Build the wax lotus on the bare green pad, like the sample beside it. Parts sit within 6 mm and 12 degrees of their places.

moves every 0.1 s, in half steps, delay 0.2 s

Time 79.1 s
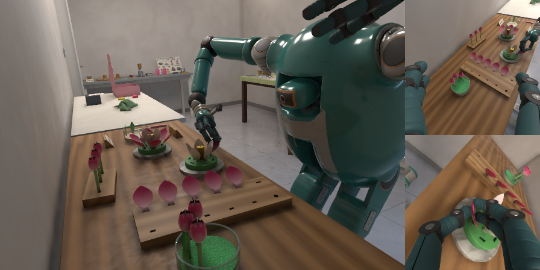C518 R508577469526545415445434449001t500491645i512509647m488509647e510499570 L544496348425551542555513583126t500575645i512426647m488426647e624532323

hold
Rt500504498i500497498m500497499
R502500501t500501500i500499500m500499500
R503500502t500499500i500501500m500501500
Rt500498500i500502500m500502500
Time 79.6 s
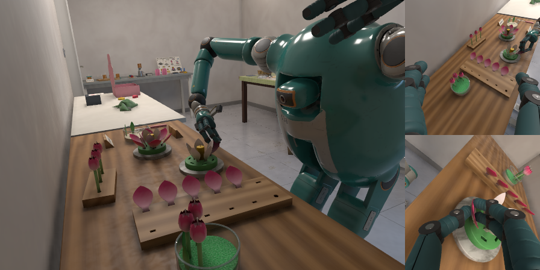C518 R508578469526545415445434449001t500491645i512509647m488509647e510499570 L544496348425551542555513583126t500575645i512426647m488426647e624532323

R500500503t500497500i500503500m500503500
R499498504t500496500i500504500m500504500
R498496509t500495500i500505500m500504500
R496492515
R493484522
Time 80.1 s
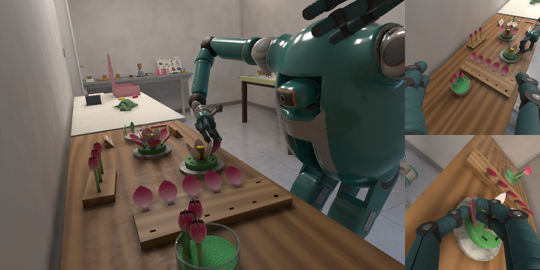C518 R508578470526545415445434449009t500487646i512513647m488513647e510499570 L544496348425551542555513583126t500575645i512426647m488426647e624532323

R491478528
R491470528
R493462522499498502500
R495458509498496509500
R495458496495494516500
